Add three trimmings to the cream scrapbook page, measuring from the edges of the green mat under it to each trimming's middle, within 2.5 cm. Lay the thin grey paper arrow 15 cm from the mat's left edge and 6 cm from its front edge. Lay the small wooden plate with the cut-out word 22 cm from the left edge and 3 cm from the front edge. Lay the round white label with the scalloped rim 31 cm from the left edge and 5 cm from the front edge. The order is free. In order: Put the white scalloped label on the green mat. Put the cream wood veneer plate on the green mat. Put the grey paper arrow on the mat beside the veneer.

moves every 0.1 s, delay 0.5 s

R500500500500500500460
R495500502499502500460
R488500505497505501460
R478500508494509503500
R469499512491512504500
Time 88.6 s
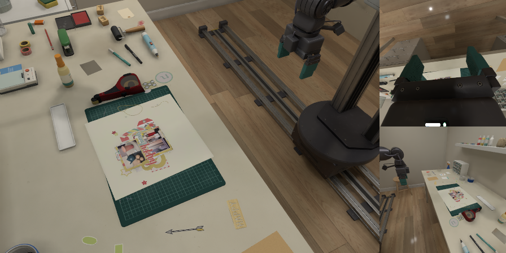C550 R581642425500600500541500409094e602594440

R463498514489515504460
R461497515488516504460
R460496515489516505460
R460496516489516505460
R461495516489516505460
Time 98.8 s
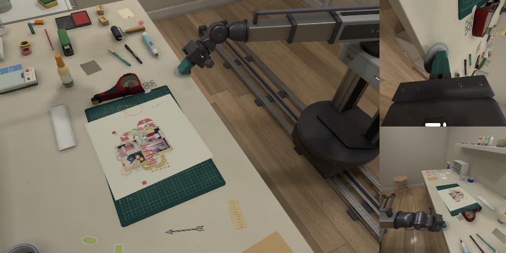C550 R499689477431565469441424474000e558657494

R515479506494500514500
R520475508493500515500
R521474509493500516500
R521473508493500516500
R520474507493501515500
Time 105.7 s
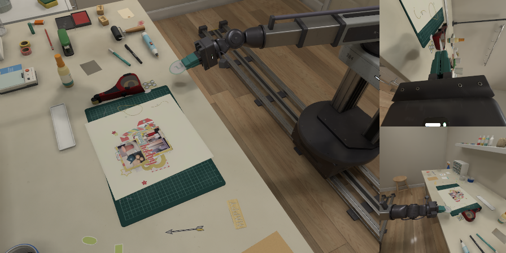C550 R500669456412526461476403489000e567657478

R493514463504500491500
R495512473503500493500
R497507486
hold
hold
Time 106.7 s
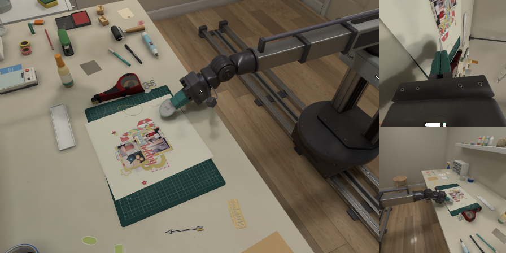C550 R493679423419546464457411481000e556656449

hold
hold
hold
hold
hold
hold
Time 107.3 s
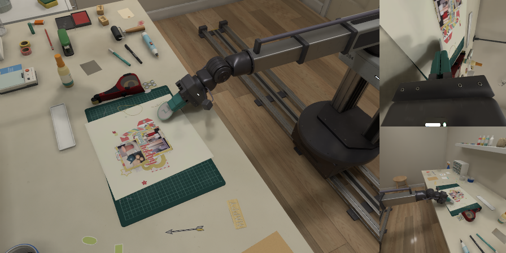C550 R490682422422552466452415479000e552657448

hold
R504506502502500496500
R509512504503500492500
R512510505503500493500
R512505506
R516501507
R520499509500500500484
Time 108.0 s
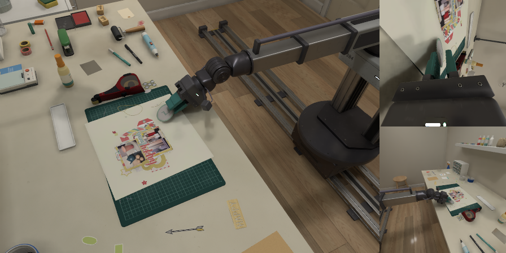C550 R490682422422553466452415479016e552657448

R524495511498500503500
R526490512497500506500
R527488512497500508500
R525488511497500508500
R516492507
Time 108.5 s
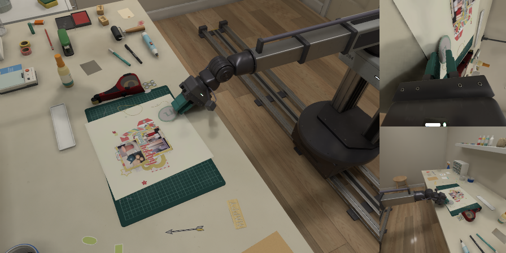C550 R498685425426559467446419476016e557657450

R506496503
hold
hold
hold
hold
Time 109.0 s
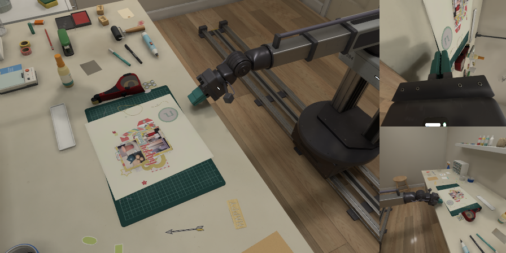C550 R509681430421550465455413480000e572657457

hold
B500502500
B500510500
B500521500
B500533500
R500499499500500500500 B500543500
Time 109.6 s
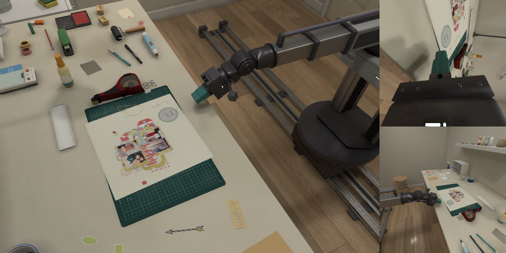C550 R510680430420549465455413480000e572657457

B500552500
B500560500
R500500500 B500564500
B500567500
B500570500
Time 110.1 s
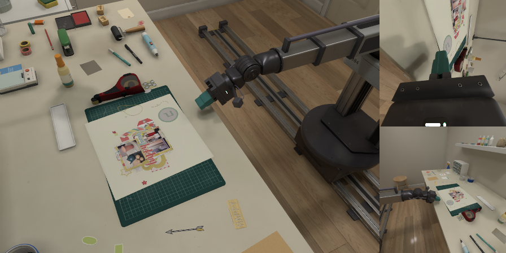C550 R515680419420549465455413480000e577657446

B500569500
B500566500
B500561500
B500556500
B500549500
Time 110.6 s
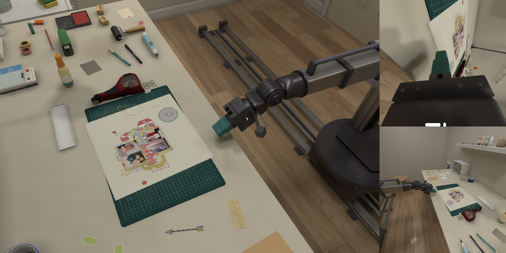C550 R528680388420549465455413480000e591657415

B500539500
B500528500
B500517500
hold
hold
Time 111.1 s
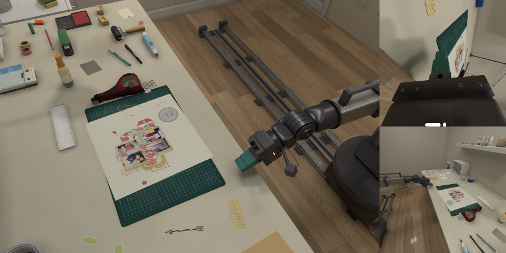C550 R542680358420549465455413480000e604657386

hold
hold
hold
R496497493499499502500
R491494485498498504500
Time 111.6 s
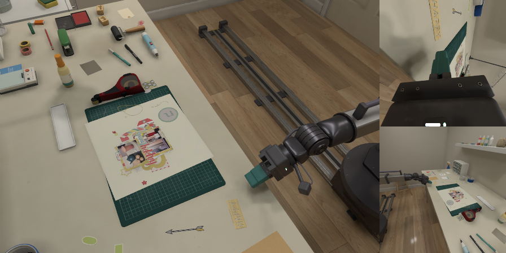C550 R545680353420549465455413480000e607657379

R485496474499496503500
R482500467500494500500
R480508464503494495500
R480514465504494491500
R485517472506495490500
R490516480506496490500
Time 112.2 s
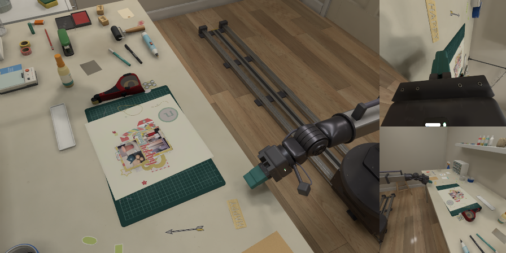C550 R541679347420546462458411480000e604657376

R495514490505498491500
R497511496504499493500
R500508500503500495500
R500506500502500496500
R500504500
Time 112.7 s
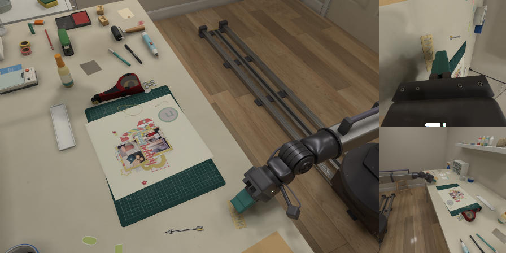C550 R533685332430558459450419470000e590657363

R500502500501500499500
hold
hold
R502500501500501499500
R505500502
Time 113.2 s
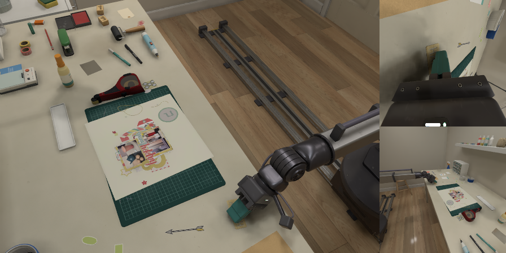C550 R532689331435566461444425466000e587657361

R508500503500502500500
R510501504500502500500
R511501505500503500500
R511501506500503500500
R511501505500503500500
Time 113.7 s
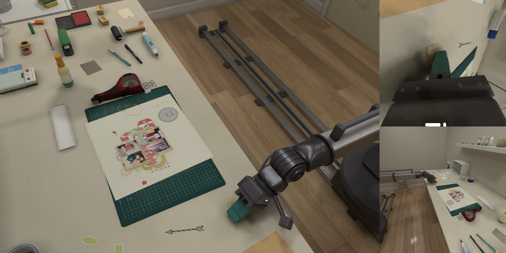C550 R534689332435566462443425467000e588656361

R511501505500503500500
R512501506500503499500
R512501506500503499500
R511501506501503499500
R511501505501503499500
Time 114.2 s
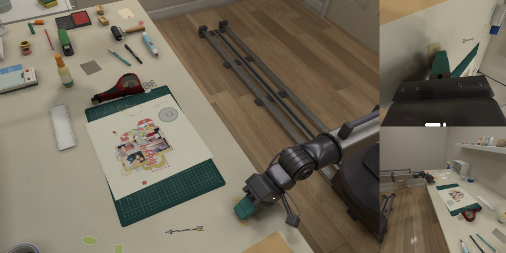C550 R538689334433566465442425469000e593657362

R511501506500503499500
R511501506500503500500
R511501506500503500500
R511501505500503500500
R511501505500503499500
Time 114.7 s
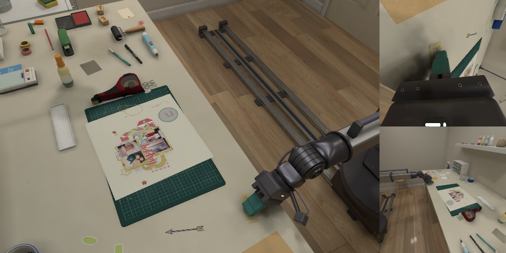C550 R544689337432566469440425472000e600657363

R511501506500503499500
R511501506
R511501506501502499500
R511501505501503499500
R511501505500503499500
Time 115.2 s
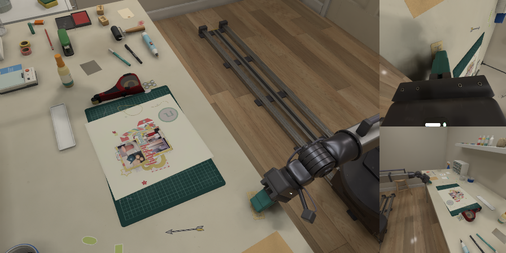C550 R550689340430566472439424476000e606657365

R509501504500502500500
R507501503500502500500
hold
hold
hold
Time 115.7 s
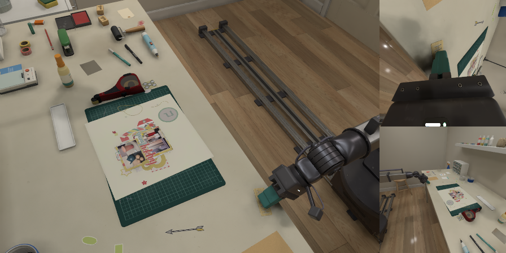C550 R555689342429566475438425478000e611656366

R501501500
R504501501
R506501502
R508501503
R508500504
R508501504
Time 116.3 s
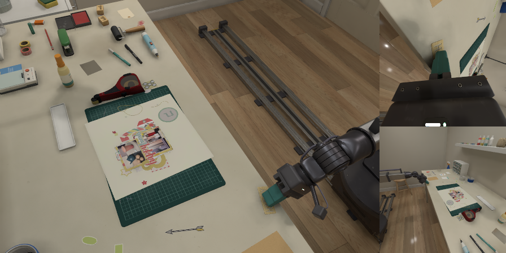C550 R556689343429566476437425479000e614657366

R506501503
R504500502
R502499501500500500500
R501497501500500502500
R501494500499500505500
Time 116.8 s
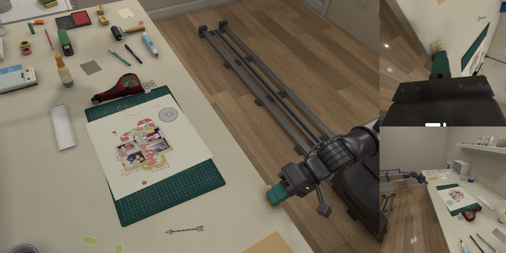C550 R560689344428565476438424479000e617657368

R501490501498500507530
R504484507496504511500
R508478514496508515500
R511474517496510517500
R511472518496510518500
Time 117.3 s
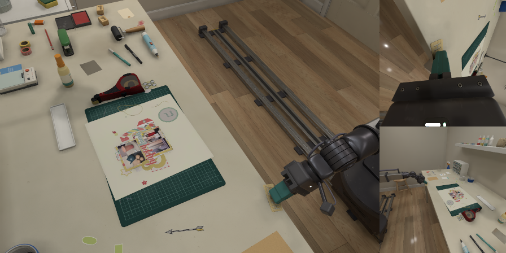C550 R561687345427563476440423480000e619657369

R511471517496510518500
R511472516496509517500
R507481510497506512500
R503491504
hold
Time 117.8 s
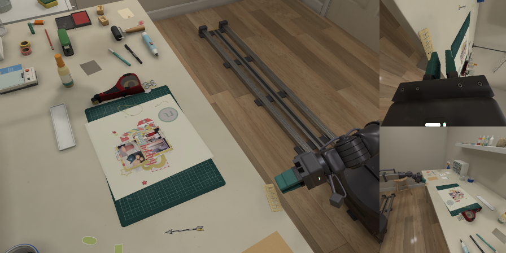C550 R565678351412543482458410491024e630656372

hold
hold
hold
R500500501
hold
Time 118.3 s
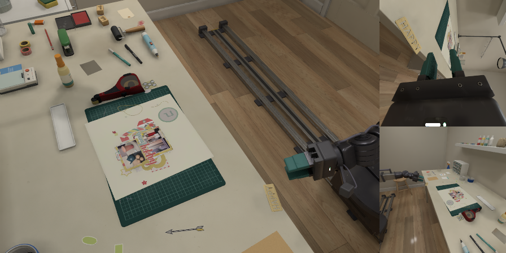C550 R568670355405528489472404497030e636656373

R499500501
R499500501
hold
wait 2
R500503500
R500509500e500509499
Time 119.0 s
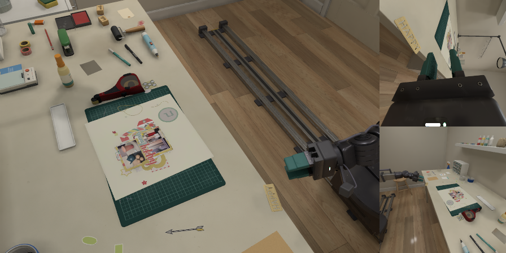C550 R568670356405528489473404497030e636656374

R500517500e500517499
R500525500e500522499
R500530500e499524499
R500531500e499525499
R500529500e500525499
R500526500e500524500
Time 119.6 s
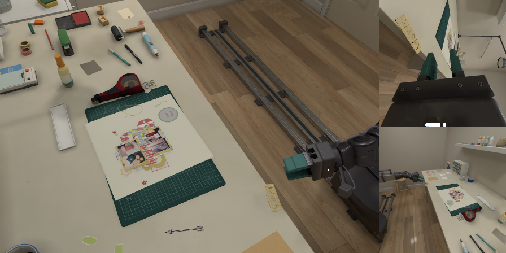C550 R568674356405528489473404497030e636660374

R500520500500500502500e501523500
R500512500e501514500
hold
hold
R492498499500499500500
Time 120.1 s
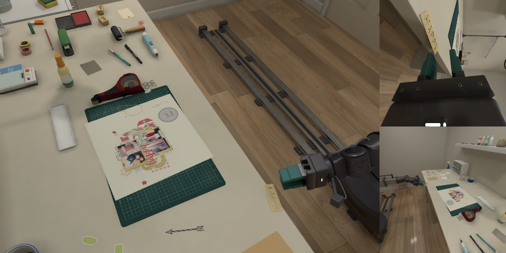C550 R568686356405529489471404497030e636672374

R485498498500498501500
R483498497500498501500
R488498498
R493499499
hold
